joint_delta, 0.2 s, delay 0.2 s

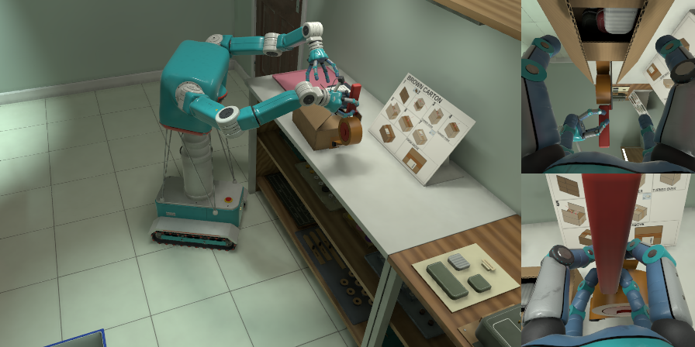R joints 87 72 -49 70 -81 45 -51, 723 -365 257, 84 40 -38, 3 -72 -70, 27, tips 0 -19 123, 21 0 123, 0 22 123, -20 0 122. L joints 110 10 -30 43 72 -84 -57, 610 -108 233, 29 -58 -77, 39 80 -45, 118, tips 0 66 123, 66 0 123, 0 -65 123, -66 0 123. Torso joints 247. Base. Camera 544 -1923 1112, -8 78 -61, 99 12 2

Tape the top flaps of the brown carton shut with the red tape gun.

R501501500502499500501485t502529481i457503464m505455456r538503464 L481500497517497506499486t500496501i493500501m500507501r507500501 B500500500
